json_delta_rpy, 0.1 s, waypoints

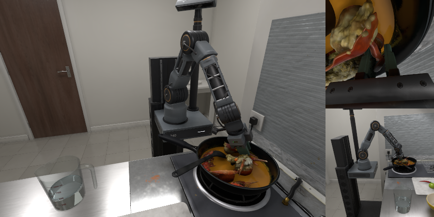R 460 177 83, 13 45 -89, -70 68 24, 19. Camera 913 -265 503, -90 20 -39, 22 97 -2

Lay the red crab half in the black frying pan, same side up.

{"arm": {"position": {"x": 0.4, "y": 0.0, "z": -6.5}, "rotation": {"roll": 0.0, "pitch": -0.4, "yaw": -0.6}, "grip": 0.38}}
